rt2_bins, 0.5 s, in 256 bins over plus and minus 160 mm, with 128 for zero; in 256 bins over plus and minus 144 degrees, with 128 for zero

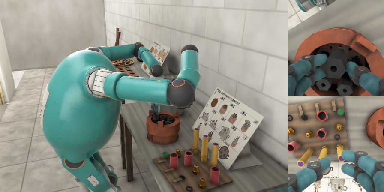R 417 -243 313, 0 2 -100, 0 100 2, 16, tips 0 -17 145, 12 16 147, -12 16 146. L 366 32 159, -8 -14 -99, 50 85 -16, 26, tips 0 23 145, 12 -21 147, -12 -21 146. Base. Camera -85 -1190 769, 28 89 -37, 95 -30 -2

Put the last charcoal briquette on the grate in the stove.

0 128 128 128 128 128 128 223 128 128 128 128 128 128 128 128 128 129 130 107 128 129 128 231 128 128 128 128 128 128 128 128 128 128 128 128
